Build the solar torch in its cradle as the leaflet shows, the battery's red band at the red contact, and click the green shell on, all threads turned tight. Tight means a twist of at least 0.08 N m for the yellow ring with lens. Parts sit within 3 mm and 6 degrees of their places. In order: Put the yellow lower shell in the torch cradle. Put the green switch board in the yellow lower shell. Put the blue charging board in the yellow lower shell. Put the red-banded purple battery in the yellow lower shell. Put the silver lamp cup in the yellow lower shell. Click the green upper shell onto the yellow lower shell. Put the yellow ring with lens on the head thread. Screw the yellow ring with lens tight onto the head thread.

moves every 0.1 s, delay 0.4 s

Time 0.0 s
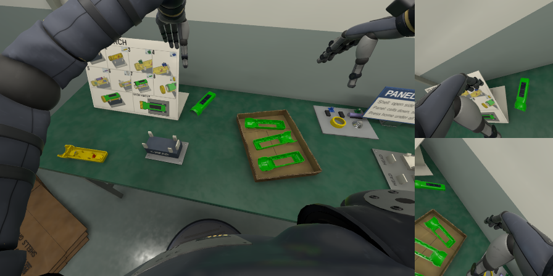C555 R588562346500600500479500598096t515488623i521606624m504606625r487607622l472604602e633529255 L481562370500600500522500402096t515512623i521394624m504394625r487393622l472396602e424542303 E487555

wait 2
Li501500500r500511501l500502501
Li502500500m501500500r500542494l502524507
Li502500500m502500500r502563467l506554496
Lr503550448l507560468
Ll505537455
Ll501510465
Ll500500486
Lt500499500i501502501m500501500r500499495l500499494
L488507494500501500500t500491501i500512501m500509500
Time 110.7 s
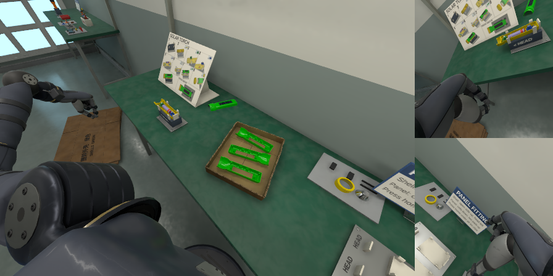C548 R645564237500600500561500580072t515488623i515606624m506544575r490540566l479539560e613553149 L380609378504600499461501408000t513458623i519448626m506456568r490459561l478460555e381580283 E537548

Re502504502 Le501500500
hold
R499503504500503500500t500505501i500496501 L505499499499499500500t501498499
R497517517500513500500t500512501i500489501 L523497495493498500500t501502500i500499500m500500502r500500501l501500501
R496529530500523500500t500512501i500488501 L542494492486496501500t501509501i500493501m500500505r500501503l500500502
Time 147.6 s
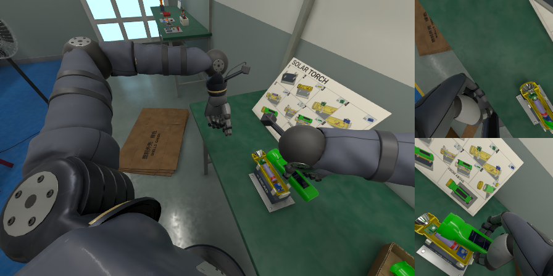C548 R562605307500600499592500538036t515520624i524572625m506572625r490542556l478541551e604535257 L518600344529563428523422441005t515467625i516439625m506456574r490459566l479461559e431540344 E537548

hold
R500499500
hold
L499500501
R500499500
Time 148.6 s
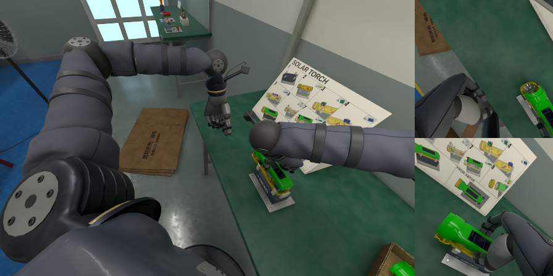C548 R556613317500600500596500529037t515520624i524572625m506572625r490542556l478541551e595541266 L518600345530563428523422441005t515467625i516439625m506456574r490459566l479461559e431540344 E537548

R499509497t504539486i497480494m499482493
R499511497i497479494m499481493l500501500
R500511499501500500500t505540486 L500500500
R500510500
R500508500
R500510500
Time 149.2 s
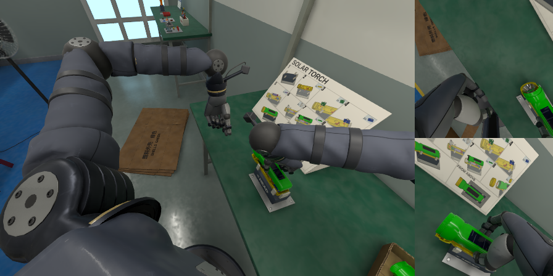C548 R556615317499600500596501529036t515520624i524572625m506572625r490543556l478541551e595542266 L518600345530563428523422441005t515467625i516439625m506456574r490459566l479461559e431540344 E537548

R500512500
R500515499t504541485
R500517499
R500517500
hold
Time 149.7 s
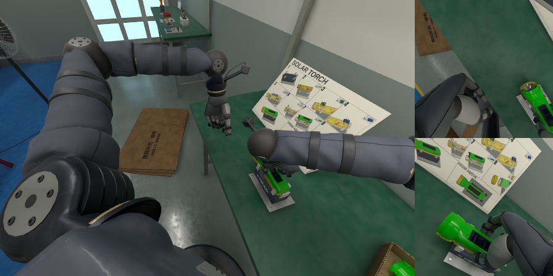C548 R556618317500600502596500529036t515520624i523571625m506571624r490543556l478542551e595545267 L518600345530563428523422441005t515467625i516439625m506456574r490459566l479461559e432540345 E537548

R501517499
hold
Rt505547480i498477493m500479492
R500519499t507554473i498473491m499475490
R500521499t507555471i498472490
R500522499
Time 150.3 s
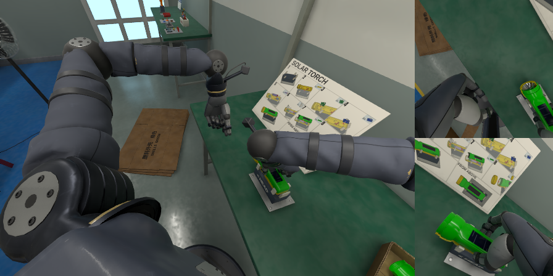C548 R556619318500600503596499529036t515519624i523570625m506570624r490543556l478542551e595545268 L518600345530563428523422441005t515467625i516439625m506456574r490459566l479461559e432540345 E537548

Rt507555471
hold
hold
R500523499
R500525499
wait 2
R501520499e498506502
R501516499
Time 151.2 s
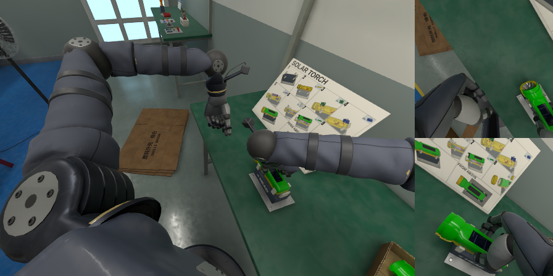C548 R556619318500600503596499529035t514519624i524570625m504570623r490543556l478542551e595546268 L518600345530563428523423441005t515467625i516439625m506456574r490459566l479461559e432540345 E537548

R500512499
R500508499
R500504499
R500501499
R500501499m502474489r500500499
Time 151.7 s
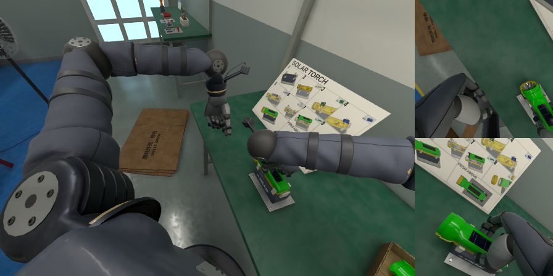C548 R556619318500600503596499529035t514519624i524570625m504570623r490543556l478542551e595545268 L518600345530563428523422441005t515467625i516439625m506456574r490459566l479461559e432540345 E537548

hold
hold
R500500500
hold
Rt506555472m495473488
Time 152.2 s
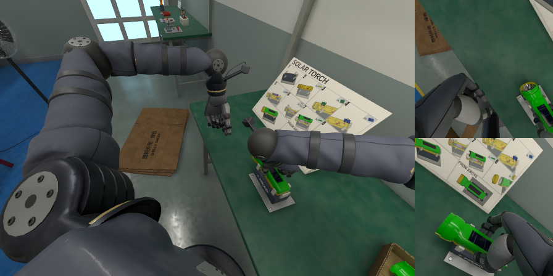C548 R555618316499600501596501529036t514520624i524570625m506571624r490543556l478542551e595544266 L518600345530563428523422441005t515467625i516439625m506456574r490459566l479461559e431540344 E537548

R500499500t505550478i495476492m495476490
R500497500t504543483i495480494m495480492l500500499
R500496500t504538487i496483495m496482493
R500496500t504534490i498484496m498484495
R500497500t503531491i499485496m499485495l501500500
Rt503530492i499486497m499486496
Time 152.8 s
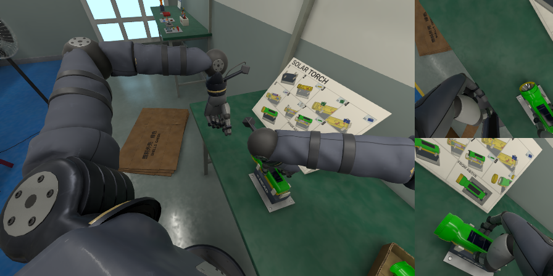C548 R556618316499600501596501529036t516519624i526570625m509571624r490543556l478542551e595544266 L518600345530563428523422441005t515467625i516439625m506456574r490459566l479461559e431540344 E537548

Rt503529493m500487496
Rt503528493i498487497
Rt502527493m500488496
Rt502526493i499487497
Rm499488496
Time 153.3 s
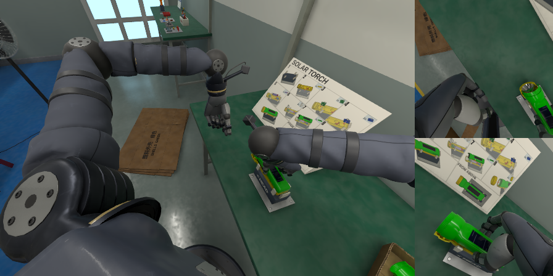C548 R556617316499600501596501529037t516519624i524571625m506571625r490543555l478542550e595543266 L518600345530563428523422441005t515467625i516439625m506456574r490459566l479461559e431540344 E537548

R500501499i499488497
Rt502525494
R501501499
hold
R500500499
hold
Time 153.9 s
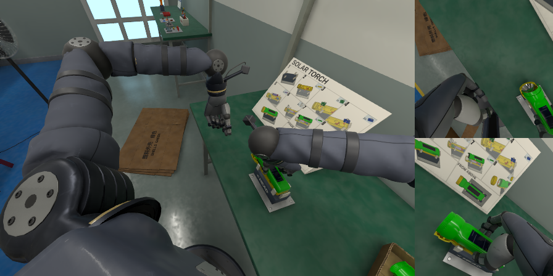C548 R556617316499600501596501529037t516519624i525571626m506571625r490543555l478542550e595543266 L518600345530563428523422441005t515467625i516439625m506456574r490459566l479461559e431540344 E537548

R500496500
R500493500500499500500
R500492500499498501500
R500494501499497502500
R500497501
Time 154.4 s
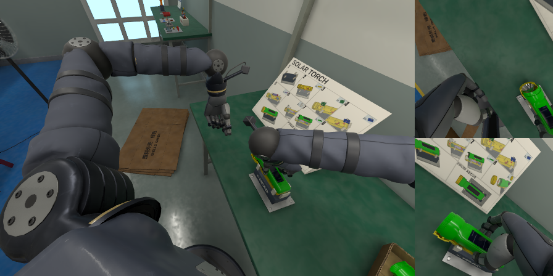C548 R556617316499600501596501529037t516519625i524571625m506571625r490543555l478542550e595543266 L518600345530563428523422441005t515467625i516439625m506456574r490459566l479461559e431540344 E537548

R500499500500499500500
hold
hold
R500503500498499500500
R500506501497498500500
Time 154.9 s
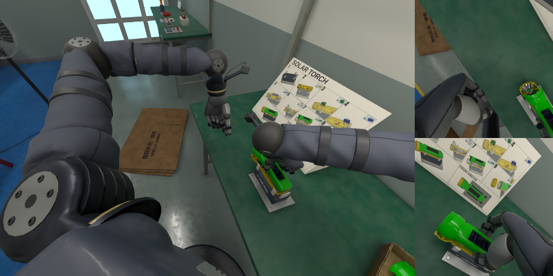C548 R556614316497600500595503532037t516519625i524571625m506571625r490543555l478542550e596542265 L518600345530563428523422441005t515467625i516439625m506456574r490459566l479461559e431540344 E537548

R500509501t501525494i499489498
R500509500499500500500
hold
R500501500
hold
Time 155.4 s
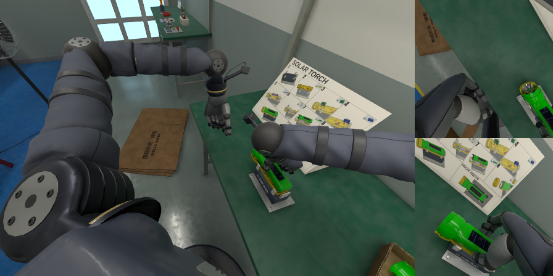C548 R556615317498600497594503534037t516519625i524571625m506571625r490543555l478542550e596542265 L518600345530563428523422441005t515467625i516439625m506456574r490459566l479461559e431540344 E537548

hold
R500504500t502535489i498483496m499483494l500500501
R500508501t502540486i498481494m499481492e499502501
R500510501t503542485i498480494m500480492e499502501
R500512500
R500515500t504542484i497479494m501482494
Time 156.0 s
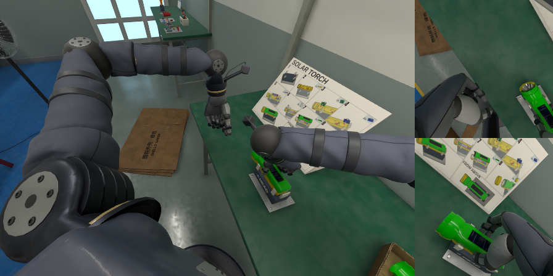C548 R556618317498600497594503534037t516519625i524571626m505571625r490543555l478542550e596544266 L518600345530563428523422441005t515467625i516439625m506456574r490459566l479461559e431540344 E537548

R500517500
R500517500
hold
hold
R500519500t506554474i497473490m499475490
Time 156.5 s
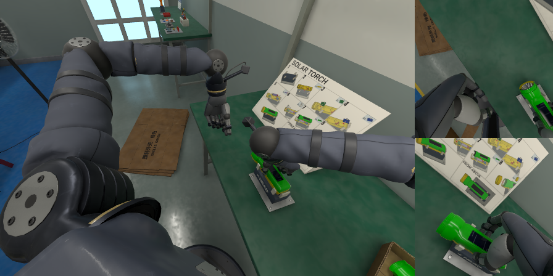C548 R556619318498600498594502534036t516519624i524570625m506570624r490543556l478542551e595544267 L518600345530563428523423441005t515467625i516439625m506456574r490459566l479461559e432540345 E537548

R500521500t507556472i497471489m499474489
R500522499t507557471
hold
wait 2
R500510498498500501500t507552476i498474491m503477491l500500499
R501501498t506545482i498478493m504481494
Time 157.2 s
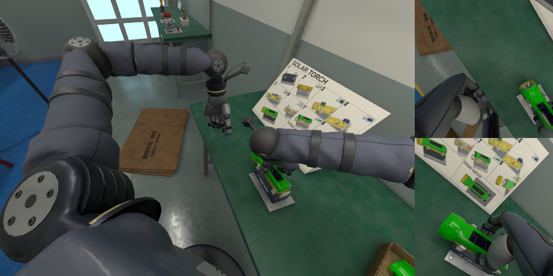C548 R556619318498600499594502534035t514519624i523570625m502569623r490543556l478542551e596545267 L518600345530563428523423441005t515467625i516439625m506456574r490459566l479461559e432540345 E537548

R501498497t504538487i499482495m503484495
R501499495t503534490i499484496m501486496
Rt501532491i499485496
Rt501529492i499486496m500487495
R500500499t501528493i498486497m500487496
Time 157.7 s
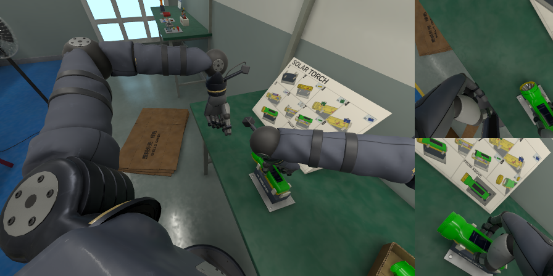C548 R556619317497600497594504534036t515519624i523570625m504570624r490543555l478542550e595544266 L518600345530563428523422441005t515467625i516439625m506456574r490459566l479461559e431540344 E537548

Rt501527494i498487497m500488496
Rt501526494
Rt501525494i499487497
Rt500513498i499494499m500494498
Rt499500500i499500500m500499500
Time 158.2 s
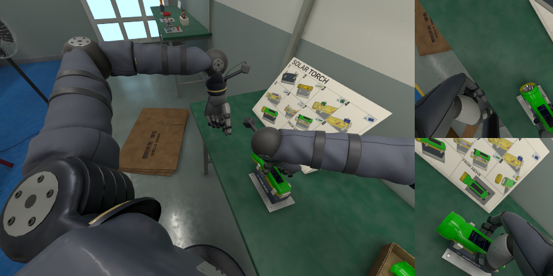C548 R556619316497600497594503534037t516519624i524571625m506570625r490543555l478542550e596544265 L518600345530563428523422441005t515467625i516439625m506456574r490459566l479461559e431540344 E537548

Rt500499500i500502500m500501500
Rt500498500i500503500m500503500
Rt500497500i500503500m500504500
Rt499494499i500507500m500508500r500499502l500499501
Rt499492500i500510500m500510500r500498506l501498505
Rt499494500m500508500r500499505l501499504
Rt499498500r500499503l501499506
Rr500499505
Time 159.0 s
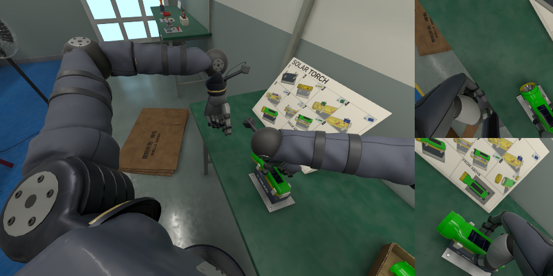C548 R556618315497600497594504534045t516515625i524575626m506575625r490543555l478542550e596544265 L518600345530563428523422441005t515467625i516439625m506456574r490459566l479461559e431540344 E537548

Rl501499504
Rr500500504
hold
hold
R500494500
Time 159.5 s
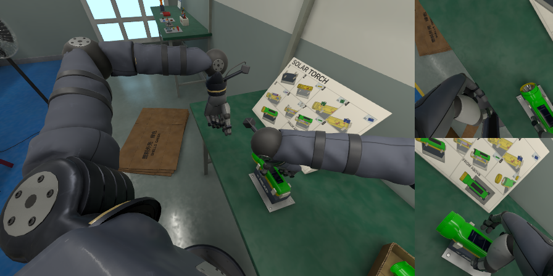C548 R556618316497600497594504534060t515509625i524584626m506584625r490540563l478540558e596544265 L518600345530563428523422441005t515467625i516439625m506456574r490459566l479461559e431540344 E537548

R500484500
R500476500e501483496
R500474499
R500479499
R500490500
hold
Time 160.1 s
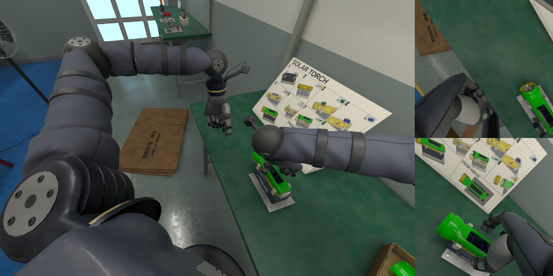C548 R556615316497600497594503534060t515509625i524584626m506584625r490540566l479539559e596543265 L518600345530563428523422441005t515467625i516439625m506456574r490459566l479461559e431540344 E537548

hold
hold
R500493500
R500484500
R500472500
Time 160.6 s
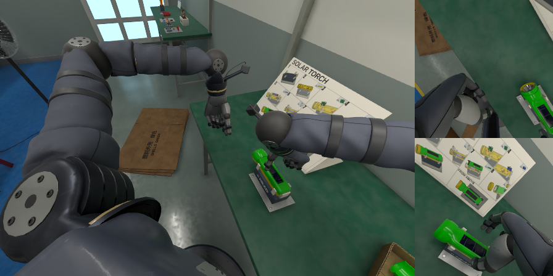C548 R556607316497600497594504534060t515509625i524584626m506584625r490540566l479539559e597537264 L518600345530563428523422441005t515467625i516439625m506456574r490459566l479461559e431540344 E537548

R500467499
R500477499
R500491500
hold
hold
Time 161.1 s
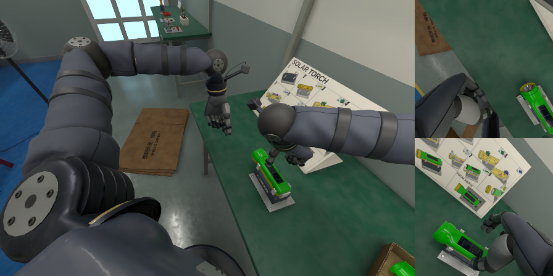C548 R556601316497600497594504534060t515509625i524584626m506584625r490540566l479539559e597534262 L518600345530563428523422441005t515467625i516439625m506456574r490459566l479461559e431540344 E537548

hold
B500500497
B500500492
B500500485
B500500479
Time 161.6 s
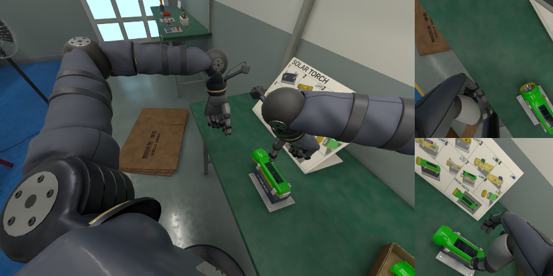C548 R556595316497600497594504534060t515509625i524584626m506584625r490540566l479539559e597531261 L518600345530563428523422441005t515467625i516439625m506456574r490459566l479461559e431540344 E537548

R502500499 B500500473
L501500499 B500500468
B500500462
B500500457
L501500500 B500500452
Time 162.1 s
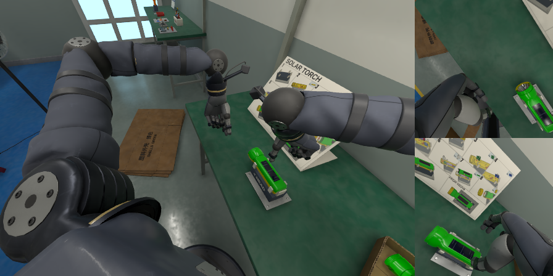C548 R556595316498600497594503534060t515509625i524584626m506584625r490540566l479539559e597531261 L518600345530563428523422441005t515467625i516439625m506456574r490459566l479461559e431540344 E537548

B500500448
B500500443
B500500439
R501500499 B500500434
L501499499 B500500430
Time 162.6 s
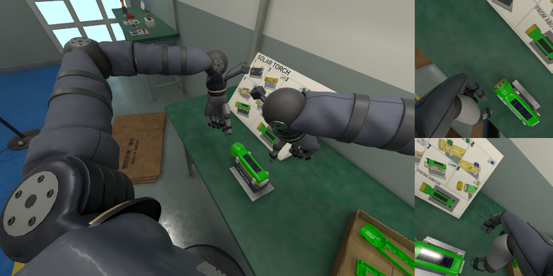C548 R556595315497600497594504534060t515509625i524584626m506584625r490540566l479539559e597531261 L518600345530563428523422441005t515467625i516439625m506456574r490459566l479461559e432540344 E537548

B500500427
B500500425
B500500422
B500500419
B500500417
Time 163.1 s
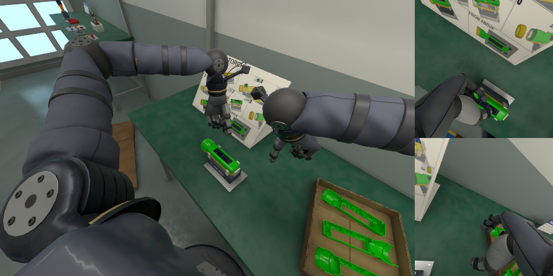C548 R556595315497600497594504534060t515509625i524584626m506584625r490540566l479539559e597531261 L518600345530563428523422441005t515467625i516439625m506456574r490459566l479461559e432540344 E537548

B500500415
R500500499 B500500414
B500500413
B500500413
B500500413
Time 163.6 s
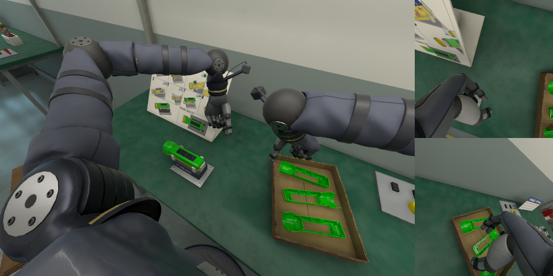C548 R556595315497600497594504534060t515509625i524584626m506584625r490540566l479539559e597531261 L518600345529563428523422441005t515467625i516439625m506456574r490459566l479461559e432540344 E537548

B500500414
B500500415
B500500417
B500500418
B500500420
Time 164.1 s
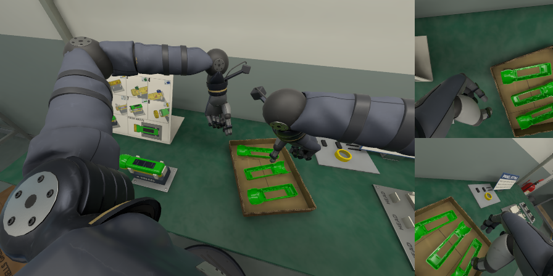C548 R556595315497600497594504534060t515509625i524584626m506584625r490540566l479539559e597531261 L518600345529563428523422441005t515467625i516439625m506456574r490459566l479461559e432540344 E537548

B500500422
B500500426
B500500429
B500500433
B500500437
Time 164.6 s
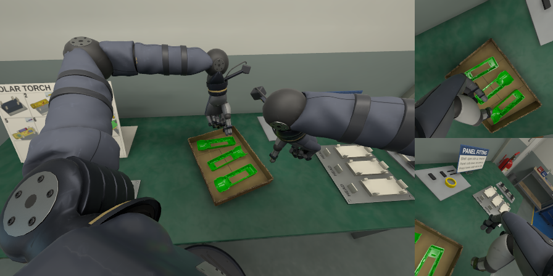C548 R556595315497600497594504534060t515509625i524584626m506584625r490540566l479539559e597531261 L518600345529563428523422441005t515467625i516439625m506456574r490459566l479461559e432540344 E537548

B500500441
B500500445
R499500500 L499500500 B500500450
B500500456
B500500461
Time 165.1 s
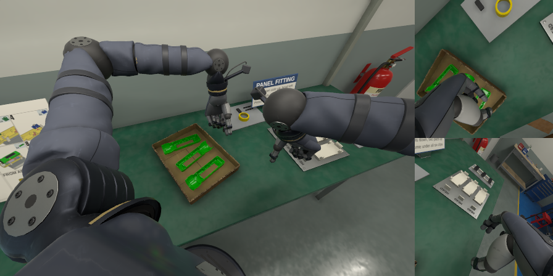C548 R556595315497600497594504534060t515509625i524584626m506584625r490540566l479539559e597531261 L518600345529563428523422441005t515467625i516439625m506456574r490459566l479461559e432540344 E537548

B500500466
B500500472
B500500478
R499499500 L499500500 B500500483
R499499501 L498500500 B500500489
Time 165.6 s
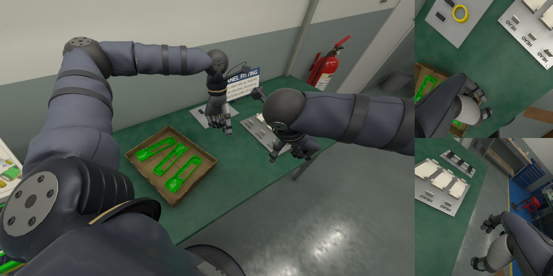C548 R556595315497600497594504534060t515509625i524584626m506584625r490540566l479539559e597531261 L518600345529563428523422441005t515467625i516439625m506456574r490459566l479461559e432540344 E537548

B500500495
R499500500
hold
hold
hold
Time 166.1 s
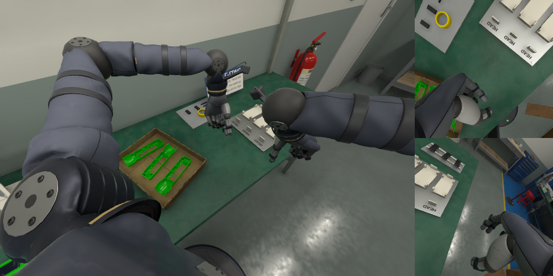C548 R556595315497600497594504534060t515509625i524584626m506584625r490540566l479539559e597531261 L518600345529563428523422441005t515467625i516439625m506456574r490459566l479461559e431540344 E537548

Lt500501500i500499500
Lt499508501i500490502m499500508
Lt499523502i501475502m499492528
Lt500536500i503467500m498466545
Lt501536497i507467497m501444540
Li506480497m501454521
Li504491498m501471504
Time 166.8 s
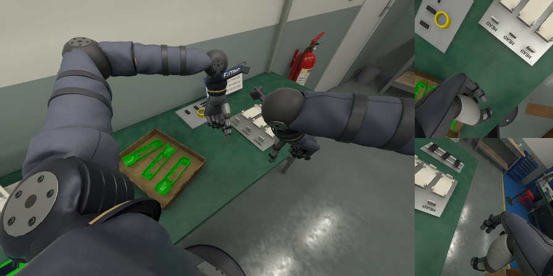C548 R556595315497600497594504534060t515509625i524584626m506584625r490540566l479539559e597531261 L518600345530563428523422441008t515469625i516436626m506457576r490459566l479461559e431540344 E537548

Lm501487499
hold
hold
Lm500499500
hold
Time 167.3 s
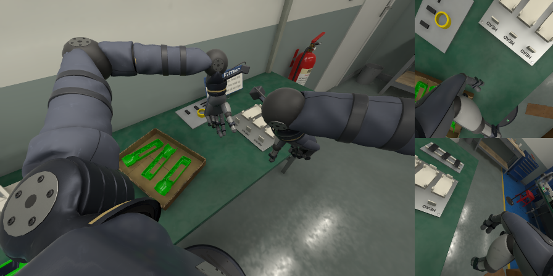C548 R556595315497600497594504534060t515509625i524584626m506584625r490540566l479539559e597531261 L518600345530563428523422441096t515511623i523395625m506401626r490459566l479461559e431540344 E537548

hold
L492505518505494505500t500492501i501503501m500504500
L485511535510488511500t500484501i501512501m500513500
L482513543512485513500t500485501i500512501m500513500
L483513543512485513500t499493500i500510499m500512500
L483513542512485512500t499496500i500502499m500505500e510494502
L483513542513485513500i500504500m500505500
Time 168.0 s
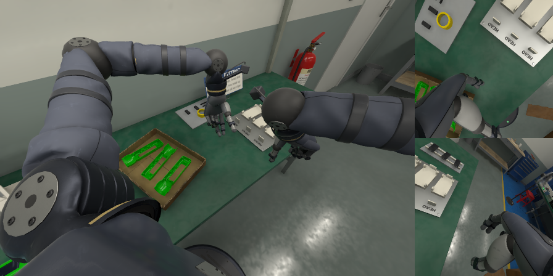C548 R556595315497600497594504534060t515509625i524584626m506584625r490540566l479539559e597531262 L517601348530566431527425440096t515510624i523395625m507395625r490459566l479461559e431540344 E537548

L484513542513485513500t500494500i500501500m500501500
L484514542512485513500t501494500i500502500m500501500r500500498l500500498
L483514542512485513500t500498500i500501500m500501500r500500501l501500500
L484514542513486513500t500503500i500502500l500500501
L484514542513486513500e525512506
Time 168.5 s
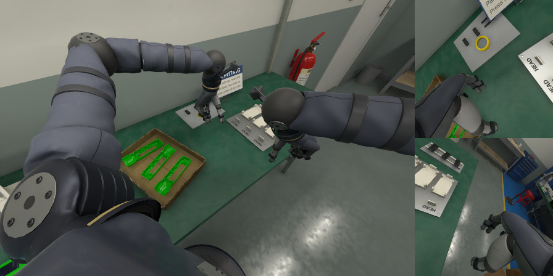C548 R556595315497600497594503534060t515509625i524584626m506584625r490540566l479539559e597531261 L507609372528585456559449438070t515495624i524409625m506411625r490459566l479461559e436538345 E537548

L484514542513485513500t500502500
L485515542513485512500
L486514539512486512500
L491509524507491508500
L497503508503497503500
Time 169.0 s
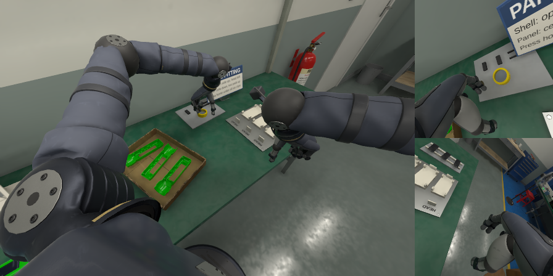C548 R556595315497600497594503534060t515509625i524584626m506584625r490540566l479539559e597531261 L498617396514597483584479450066t515493624i524412625m506412625r490459566l479461560e448541348 E537548

hold
hold
hold
hold
L502500500
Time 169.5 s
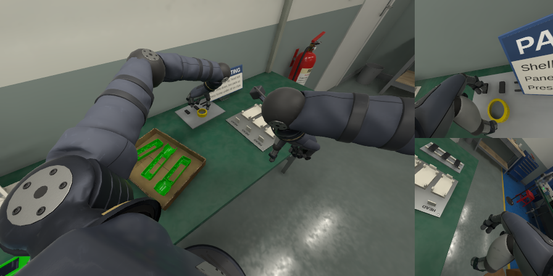C548 R556594315497600497594504534060t515509625i524584626m506584625r490540566l479539559e597531261 L491622412500600500594500465066t515494624i524413625m506412625r490459566l479461560e461547349 E537548

L502500499
hold
hold
hold
L503508502
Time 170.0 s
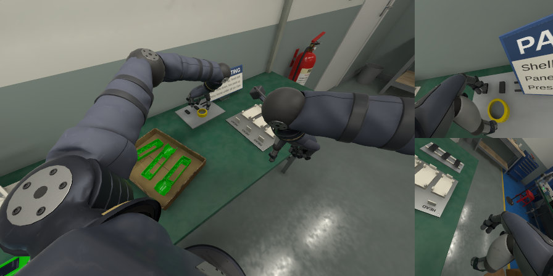C548 R556594315497600497594504534060t515509625i524584626m506584625r490540566l479539559e597531261 L492622412500600500594500465066t515494624i524413625m506412625r490459566l479461560e461547349 E537548

L504515503
L503517502
L501515501
L501514500
L500512499
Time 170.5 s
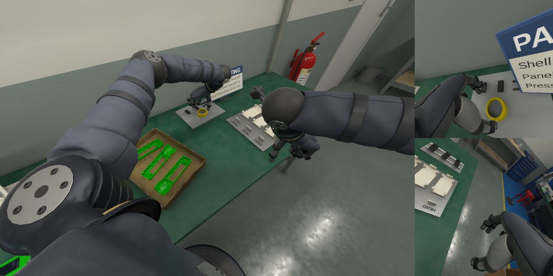C548 R556594315497600497594503534060t515509625i524584626m506584625r490540566l479539559e597531262 L493624412500600500594500465066t515494624i524413625m506412625r490459566l479461560e462548350 E537548

L500507499
L500502500
hold
hold
hold
